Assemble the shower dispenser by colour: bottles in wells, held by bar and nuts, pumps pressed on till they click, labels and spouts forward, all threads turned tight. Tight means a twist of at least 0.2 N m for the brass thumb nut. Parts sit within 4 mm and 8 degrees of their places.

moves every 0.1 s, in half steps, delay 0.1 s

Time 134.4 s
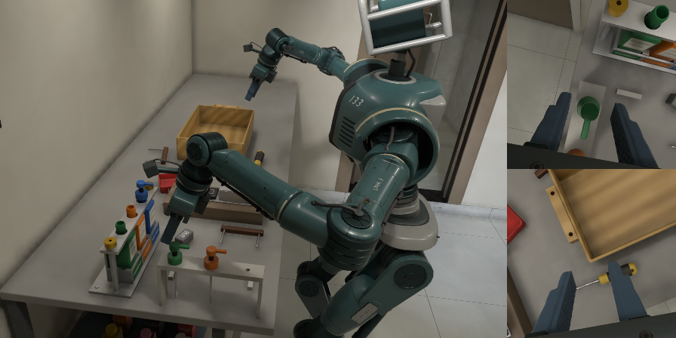C529 R504626600464593511530500595035e577601641 L465643428464593503509500600043e545606383

L503530503500502500500
L503540503500504500500
L502544500
L500540500
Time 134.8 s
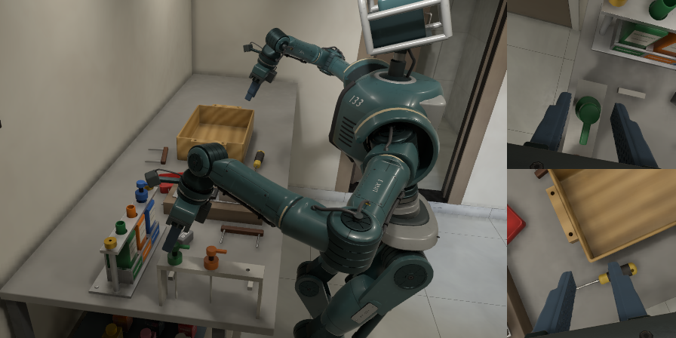C529 R504626600464593511530500595035e577601641 L466650429464593504511500599043e546607383

L500532500
L500516500
hold
L500500500
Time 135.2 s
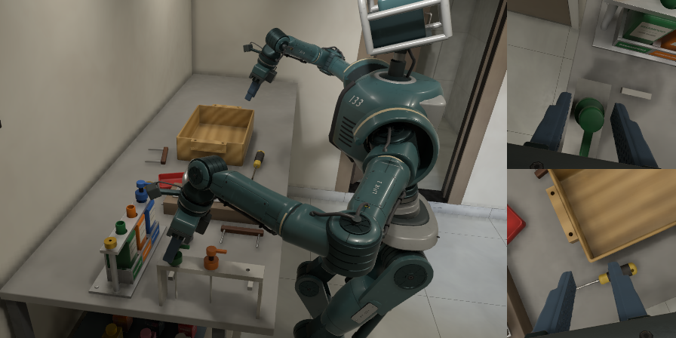C529 R504626600464593511530500595035e577601641 L466655428464593504511500599043e546609383

hold
L500500500500500500460
L500500500500500500460
L500500500500500500460
L500500500500500500467
hold
